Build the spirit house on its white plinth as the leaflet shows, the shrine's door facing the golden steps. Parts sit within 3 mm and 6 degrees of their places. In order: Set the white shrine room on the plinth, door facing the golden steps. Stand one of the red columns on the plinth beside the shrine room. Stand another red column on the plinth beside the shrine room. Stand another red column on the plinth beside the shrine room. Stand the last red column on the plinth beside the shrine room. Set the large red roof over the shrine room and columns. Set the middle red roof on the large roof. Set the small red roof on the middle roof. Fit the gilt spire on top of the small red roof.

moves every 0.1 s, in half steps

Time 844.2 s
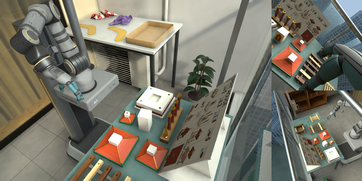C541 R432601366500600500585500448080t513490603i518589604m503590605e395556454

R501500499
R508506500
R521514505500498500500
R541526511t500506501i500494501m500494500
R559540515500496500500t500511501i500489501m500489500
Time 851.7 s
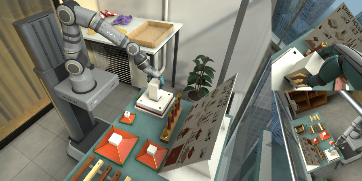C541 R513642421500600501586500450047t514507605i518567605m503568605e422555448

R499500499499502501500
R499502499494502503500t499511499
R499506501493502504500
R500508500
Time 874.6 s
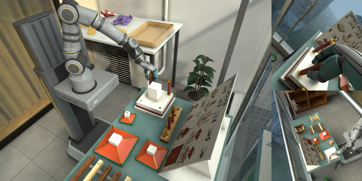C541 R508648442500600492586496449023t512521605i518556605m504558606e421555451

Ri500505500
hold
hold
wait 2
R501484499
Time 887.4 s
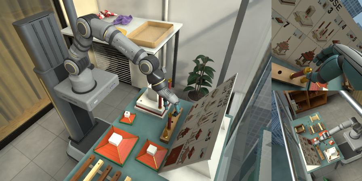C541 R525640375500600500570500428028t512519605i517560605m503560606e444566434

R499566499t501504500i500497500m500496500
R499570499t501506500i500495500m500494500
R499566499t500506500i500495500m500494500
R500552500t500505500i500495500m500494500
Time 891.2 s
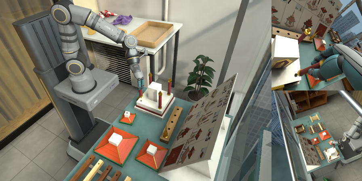C541 R493640418500600500524500403008t513528604i517550605m503548606e416554449

R499528499
hold
hold
hold
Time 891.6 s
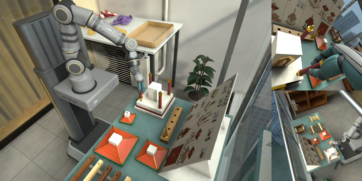C541 R493643418500600500524500403008t513528604i517550605m503548606e418555449

hold
R501500499
R501502499499500501500t499507498m501496498
R503504497497500503500
R501508496
R500510497497500503500
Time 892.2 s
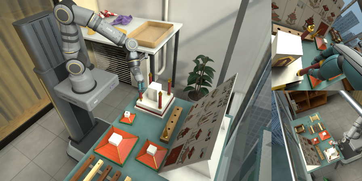C541 R494644417499600499524499403008t513528604i517550605m504548606e419555450

R500514497
R499514499
R500514500
R500514500
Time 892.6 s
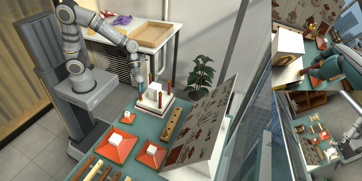C541 R493646417498600498524498403008t512528604i517549605m504548606e421555450

R500516500
R500512497
hold
R500502497
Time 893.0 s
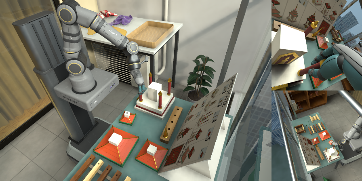C541 R493648417498600498524498403008t512528604i517549605m504548606e422555450

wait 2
Rt500504499i500497499m500498499
Rt500501500i500499500m500499500
Rt500499500i500501500m500501500
Rt500499500i500502500m500502500
Rt500498500i500502500m500502500
Rt500498500i500503500m500503500
Rt500494500i500507500m500508500
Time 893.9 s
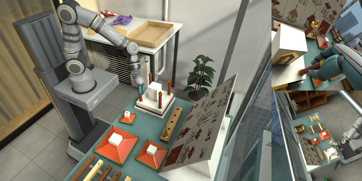C541 R493648417498600498524498403013t512525605i517552605m503551606e422555450

Rt500494500i500507500m500509500
hold
Ri500503500
hold
hold
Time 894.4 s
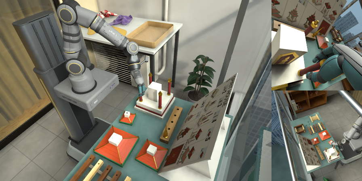C541 R493648417498600498524498403027t512520605i518560605m503560606e422555450

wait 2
R501484499
R501466499
R501440499
R497420497
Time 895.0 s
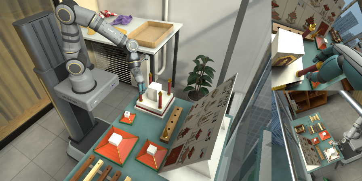C541 R494644417498600498524498403027t512520605i518560605m503560606e420555450

R496404493500498500500
R493400484501494501500
R485416470501488501500
R477440453501482501500t500498500i500502500m500502500
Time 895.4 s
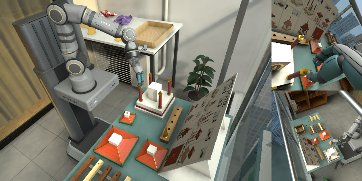C541 R493629416498600498527499404027t512520605i518560605m503560606e411554449

R466470433501474499500t500492500i500507500m500507500
R459496414501466499500t500487500i500512500m500512500
R449518399501460499500t501487500i500512500m500512500
R447536390501456499500m500508499e459506484
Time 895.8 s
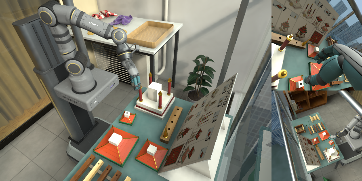C541 R487626404499600499542500409049t512509605i518571606m503571606e402555447

R442548386501454499500
R444556387501454499500
R448558397500458500500
R453554406499462499500
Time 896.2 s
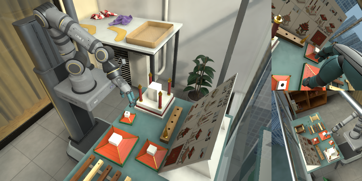C541 R478635387499600501563501423057t513504605i518574605m503574605e400555444

R456550412499466499500
R458548413499468499500
R456552412497468500500
R456558414499468501500
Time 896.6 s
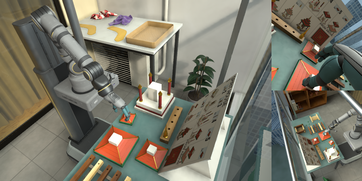C541 R472642373501600500577500436057t513504605i518574605m503574605e399557434

R457562419500468503500
R463560430500472503500
R471550444501478501500
R479534461501486501500
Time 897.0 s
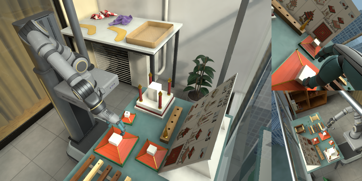C541 R466651361500600501586500449057t513504605i518574605m503574605e391566418

R488518479500492500500
hold
hold
hold
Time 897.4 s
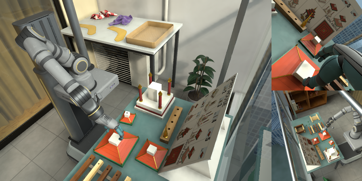C541 R464653359500600501588500452057t513504605i518574605m503574605e388569415

hold
R503512500499500501500
R503526500
R503542500
R501548501t500503500i500498500m500497500
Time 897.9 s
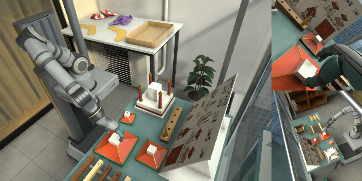C541 R464656359500600500588500452057t513504605i518574605m503574605e390569413

R500544500t500505500i500496500m500495500
R500534500i500496500m500495500
R500522500t500504500i500495500m500495500
Rt499504500i500495500m500495500
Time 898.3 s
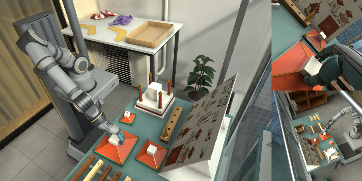C541 R464662359500600500588500452047t513509605i518570605m503569605e391571411

Rt499504500i500495500m500495500
Rt500504500i500495500m500495500
Rt500499500i500495500m500501500
Rt500503500i500498500m500499500
Rt500508499i500497499m500498499
Rt501512498i500494499m500496499
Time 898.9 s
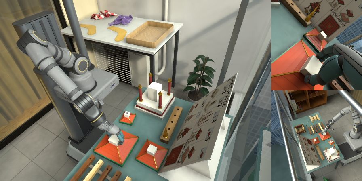C541 R464663359500600500588500452040t513512605i518565605m503565605e391571410

R501498499
R501488499t501512498i500492499m500495499
R503474500
R501452499
R503432500
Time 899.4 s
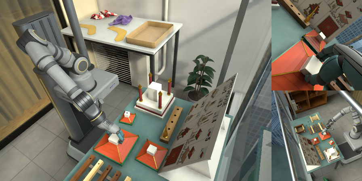C541 R464660359500600500588500452039t513513604i518565605m503565605e390570412

R503408503
R507392507
R517382520
R528380534
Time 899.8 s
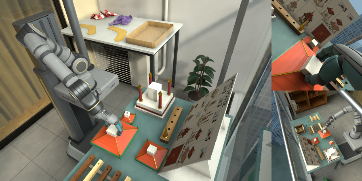C541 R465644360500600500588500452039t513513604i518565605m503565605e388566419

R542384554500500500500
R555392572500502500500e517466564
R565402585
R572412595
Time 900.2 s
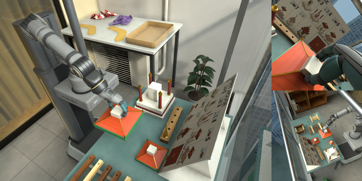C541 R473627370500600499587500451039t513513604i518565605m503565605e391561429

R576420599500502500500
R580426603
R582432607
R583438609501502499500
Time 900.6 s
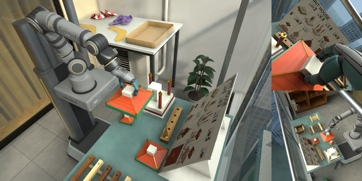C541 R485615386500600499587500450039t513513604i518565605m503565605e395557437

R586444612
R587452613501502499500
R589460615500502500500
R586472612
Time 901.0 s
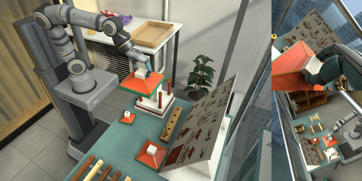C541 R499607403500600499586500449039t513513604i518565605m503565605e401555442

R579492605500502500500
R569512592
R553532569
R536546546
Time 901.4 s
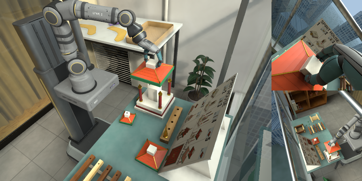C541 R510607419500600499586500448039t513513604i518565605m503565605e410554446

R518558524501500499500
R507562510
R503556503
R500544500
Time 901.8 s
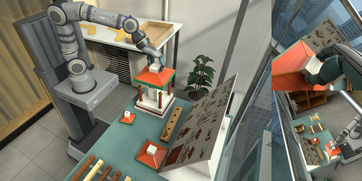C541 R513617422500600500586500448039t513513604i518565605m503565605e413554447

R499528499
hold
hold
hold
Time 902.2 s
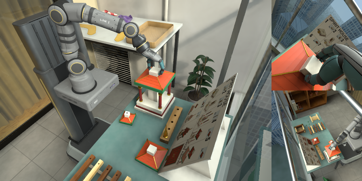C541 R513620422500600500586500448039t513513604i518565605m503565605e414554447

Rt500511499
hold
hold
hold
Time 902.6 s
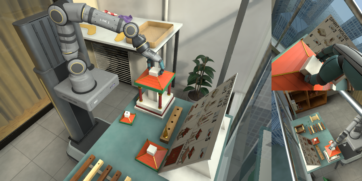C541 R513621422500600500586500448039t513512605i518564605m503565605e414554447

R499502499499500499500
R499506499
R499510499
R499512499
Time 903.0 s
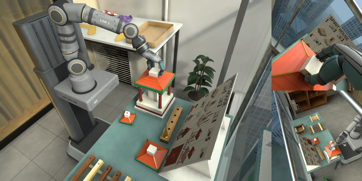C541 R513622422501600499586499448039t513512605i518564605m503565605e414554447

R499512499
R499512499
R499512499
R499514499
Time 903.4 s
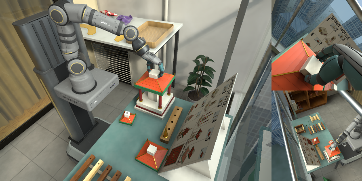C541 R512624422501600499586499448039t513512605i518564605m503565605e414554447

hold
hold
hold
hold
hold
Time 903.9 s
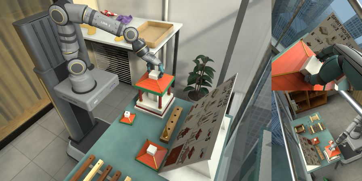C541 R512625422501600499586499448039t513512605i518564605m503565605e415554448

R501500499t500510499i499494499m500497500
Rt500504500i500497500m500499500
Rt500499500i500501500m500500499
Rt500499500m500501500
Rt500498500i500502500m500502500
Rt500498500i500502500m500503500
Rt500496500i500505500m500505500
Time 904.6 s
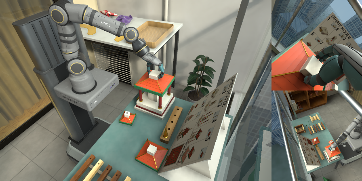C541 R513625422501600499586499448045t512509605i518567605m503568605e415554448

Rt500495500i500506500m500506500
Ri500505500
Rt500498500
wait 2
R500484497
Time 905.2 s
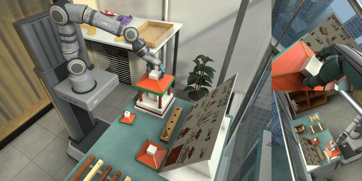C541 R512625422501600499586499448055t512505605i518573605m503573605e415554448

R500466497
R499444496
R499432490
R498434477
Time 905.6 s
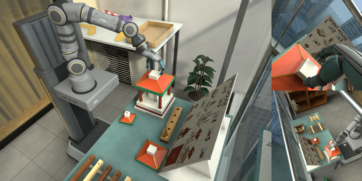C541 R512618422501600499586499448055t512505605i518573605m503573605e413554447

R496448462t500502500i500498500m500497500
R493472435t500504500i500495500m500495500
R490494409
R486518385501500501500t500504500
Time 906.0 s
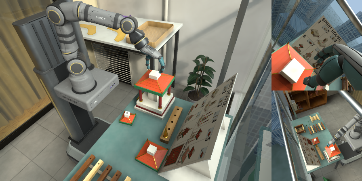C541 R511612413501600499586499448048t512508605i518569605m503569605e413554446

R485536372t500502500
R484550368t501506500i500496500m500497500
R482558367t501500500i500499500m501500500e576512501
R482566367t500501500m501500500e585520493
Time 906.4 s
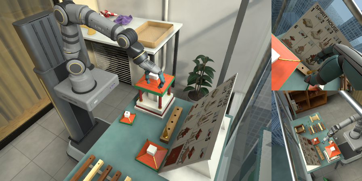C541 R509619393500600500586501448042t513512605i518566605m503567605e421555446

R484568368499502499500t500499500i500502500m500501500
R484572371i500501500
R485576372
R485582375
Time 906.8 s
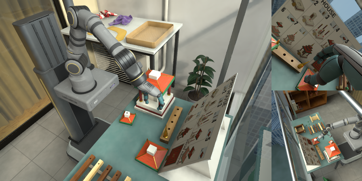C541 R506630373500600500585500448044t513511605i518567605m504568605e435560442

R485584378
R484588382
R485590389
R487584409
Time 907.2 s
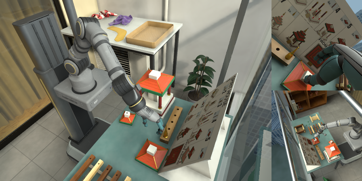C541 R504644354499600500585500448044t513511605i518567605m504568605e444569429

R491572433
R494552462
R497536480500500500500
hold
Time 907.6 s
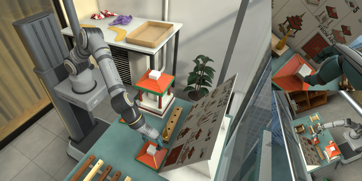C541 R503654346500600500585500448044t513511605i518567605m504568605e447575421

R500508497
hold
hold
R499514501
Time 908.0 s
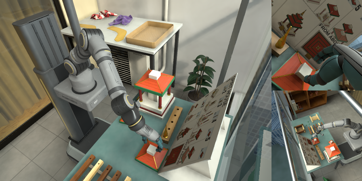C541 R503655345500600500585500448044t513511605i518567605m504568605e447575420

R500528503
R500542503
R501548501t500502500i500497500m500497500
R500542500t500505500i500495500m500495500
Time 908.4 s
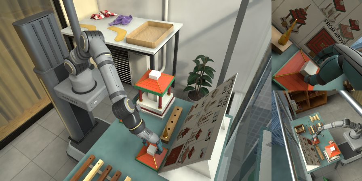C541 R503661346499600500585500448041t513512605i518566606m504566605e448577419

R500534500i500495500
R500522500t500505500i500495500m500495500
Rt500505500i500494500m500495500
R500504500t500505500i500494500m500495500
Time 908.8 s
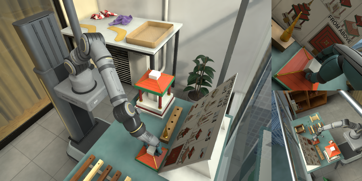C541 R503665346500600500585500448030t513517605i518560606m504560605e448579417

Rt500505500i500499500m500495500
Rt500503499i500498499m500500499
Rt500508498i500495498m500499499
Rt500509498i500494499
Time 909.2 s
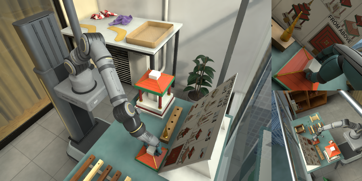C541 R503665346500600500585500448028t513518605i518559605m504560605e448579417

Rm500498500
R500498500
R500488500
R500476500m500497499
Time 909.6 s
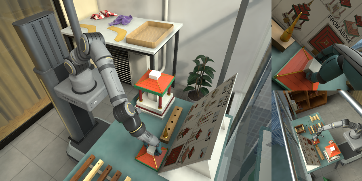C541 R503664346500600500585500448028t513518605i518559606m504560605e448578417

R500454500
R500434500e498480524
R499410499
R500392500
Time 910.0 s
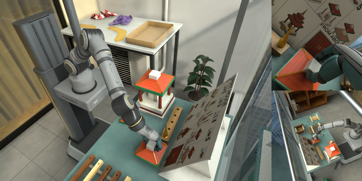C541 R503654346500600500585500448028t513518605i518559606m504560605e448576420

R501382513500494500500
R502384528500484500500
R505390548500472500500
R506398564500462500500
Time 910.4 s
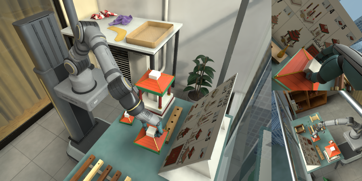C541 R504636351500600500590500456028t513518605i518559606m504560605e444570425

R509408575500454500500
R509416581500450500500
R509424584501450499500
R509430584501450499500t502508498
